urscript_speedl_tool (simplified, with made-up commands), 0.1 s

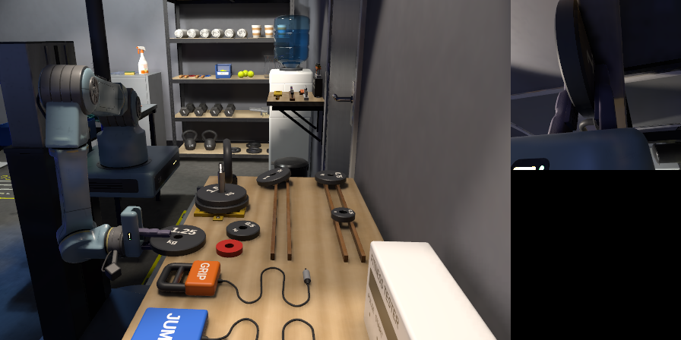R -198 424 792, 100 0 -6, 0 100 0, 16. Base. Camera 424, 0 31 95, 100 1 0

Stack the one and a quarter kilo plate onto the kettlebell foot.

speedl(in_tool([-0.001, -0.101, 0.000, 0.00, 0.00, 0.00]), a=5)
rq_move(253)
set_base([0.000, 0.000, 0.00])
